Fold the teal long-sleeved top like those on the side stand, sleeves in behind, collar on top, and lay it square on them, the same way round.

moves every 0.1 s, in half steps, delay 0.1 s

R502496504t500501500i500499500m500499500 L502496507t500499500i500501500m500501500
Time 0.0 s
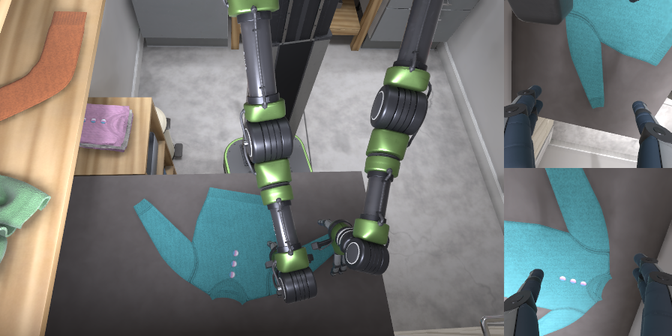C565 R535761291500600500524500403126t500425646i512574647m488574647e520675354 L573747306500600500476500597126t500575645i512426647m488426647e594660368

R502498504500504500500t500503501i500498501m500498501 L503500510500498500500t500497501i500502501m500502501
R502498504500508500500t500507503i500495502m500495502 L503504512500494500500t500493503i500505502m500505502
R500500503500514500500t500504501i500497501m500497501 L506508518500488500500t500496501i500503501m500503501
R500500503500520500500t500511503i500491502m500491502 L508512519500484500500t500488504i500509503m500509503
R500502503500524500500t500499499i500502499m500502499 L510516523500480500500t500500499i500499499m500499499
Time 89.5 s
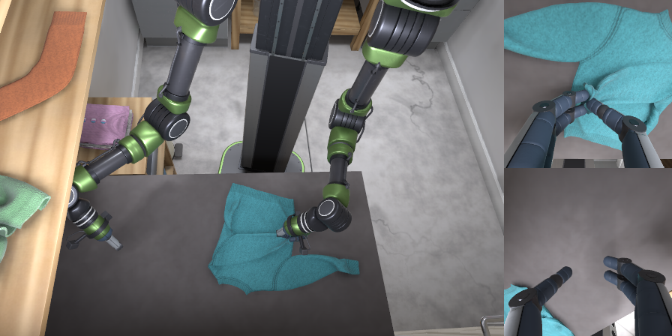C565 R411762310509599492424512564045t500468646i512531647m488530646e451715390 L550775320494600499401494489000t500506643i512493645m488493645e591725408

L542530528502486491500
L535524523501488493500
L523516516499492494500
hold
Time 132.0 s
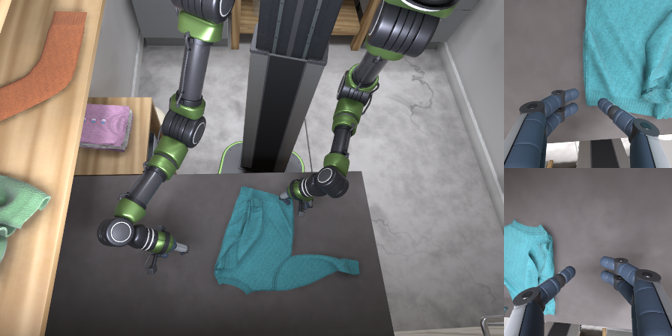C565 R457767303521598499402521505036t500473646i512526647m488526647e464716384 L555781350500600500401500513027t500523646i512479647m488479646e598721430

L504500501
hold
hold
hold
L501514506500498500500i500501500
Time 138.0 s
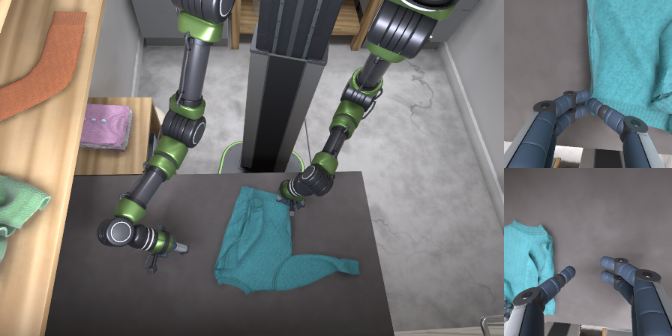C565 R457767303521598499402521505036t500473646i512526647m488526647e464716384 L553786351515599498402515513000t500508643i512494645m488495645e602722427

L481490505496504482500
L475488509496506476500
L471492508495508471500
L470496509495508468500
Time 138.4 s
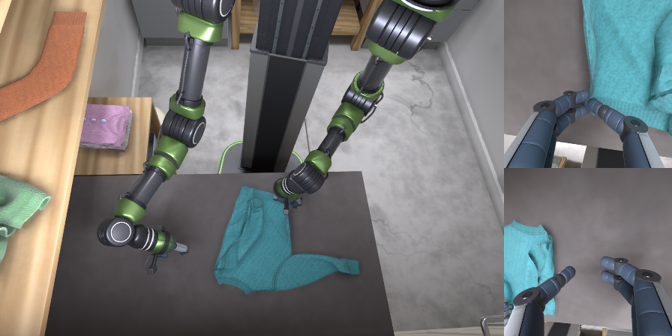C565 R457767303521598499402521505036t500473646i512526647m488526647e464716384 L551785352525597496404525515000t500508643i512494645m488495645e603722423

L470502509493508467500
L473508509493508467500
L473512509492508468500
L475516509493508467500
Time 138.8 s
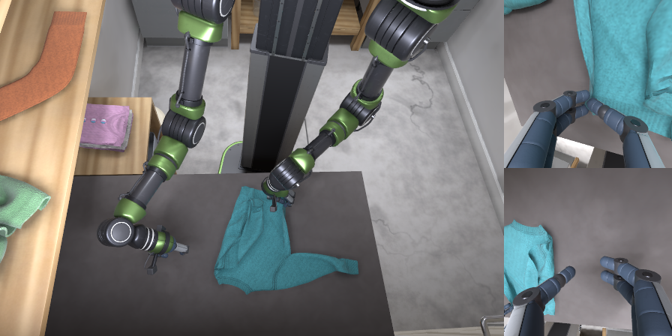C565 R457767303521598499402521505036t500473646i512526647m488526647e464716384 L546785353541591491411542519000t500507643i512494645m488495645e601724416

L477518507492508468500
L479522507492506468500
L482522506493506474500
L485518506493504479500
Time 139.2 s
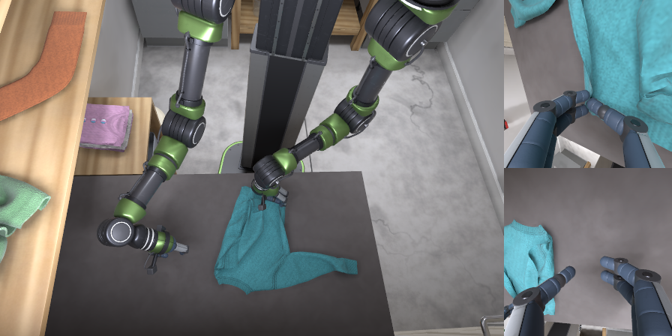C565 R457767303521598499402521505036t500473646i512526647m488526647e464716384 L543788354556581486421558520000t500507643i512494645m488495645e596725409

L492512504
L498506503498502493500
hold
hold
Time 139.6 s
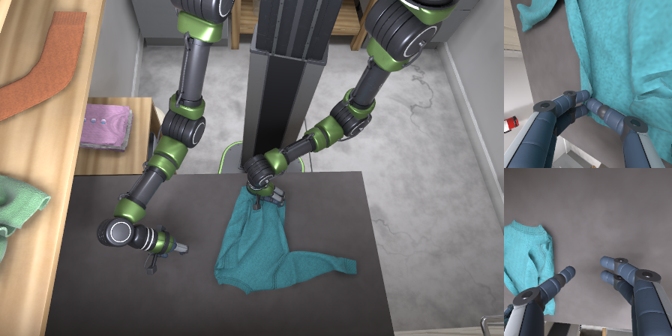C565 R457767303521598499402521505036t500473646i512526647m488526647e464716384 L542790354562577483426564520000t500507643i512494645m488495645e593725406

hold
L496502502498500496500
L491504505498500493500
L488504506496500492500
L488502506498500493500
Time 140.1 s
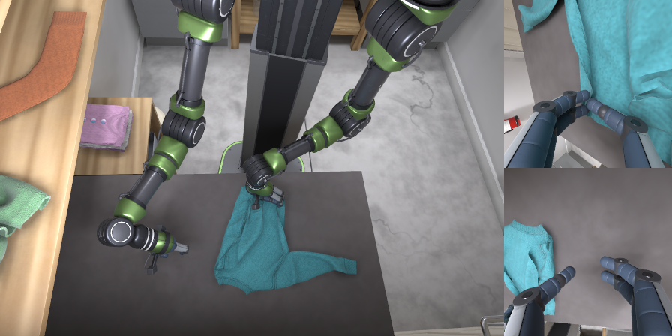C565 R457767303521598499402521505036t500473646i512526647m488526647e464716384 L541790354563576483427565519000t500507643i512494645m488495645e592725405

L495498503t500498499i500502499m500501499
L503494500t500504501i500496500m500495501
L507492501t500509502i500491501m500490501
R503498502 Lt500510503i500490502m500490502
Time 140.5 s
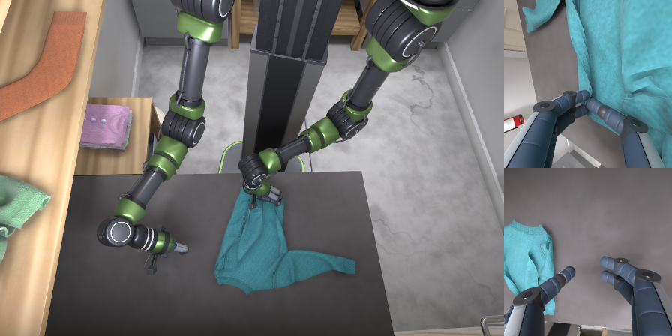C565 R457767303521598499402521505036t500473646i512526647m488526647e464716384 L540790354565573482429568519000t500508643i512493645m488494645e590725404

L504496501t500507502i500493501m500493501
L502498501t500503501m500497501
L496498502500500503500
L488498503502500507500
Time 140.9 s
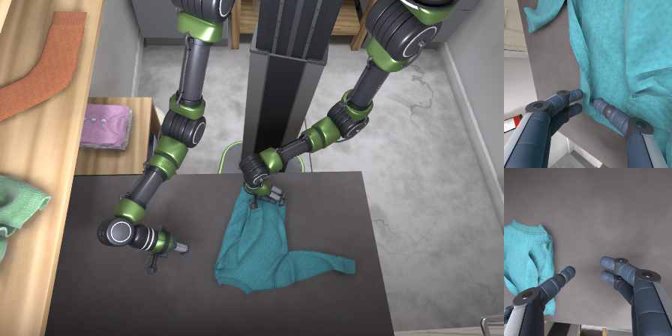C565 R457767303521598499402521505036t500473646i512526647m488526647e464716384 L540790354565573482429568519015t500517645i512485646m488485646e590725404

L483494505504500514500
L482488506505500519500t500501500i500499500m500499500
L488476506507500526500
L495466503508500532500t500503500i500497500m500497500
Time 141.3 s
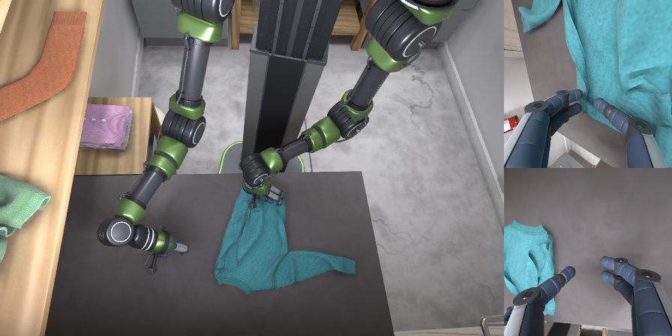C565 R457767303521598499402521505036t500473646i512526647m488526647e464716384 L538789355561577483425564520016t500517645i512484646m488484647e591725405

L508456496512500537500t500502500
L516452490510500539500
L516462490508500529500
L509476495504500518500
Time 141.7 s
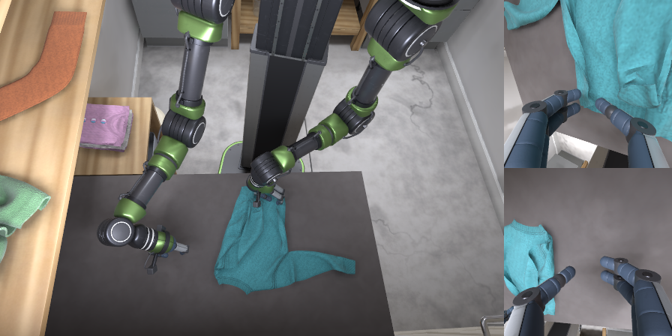C565 R457767303521598499402521505036t500473646i512526647m488526647e464716384 L538784354546588488415548523021t500519646i512482646m488482647e596725409

hold
hold
hold
hold
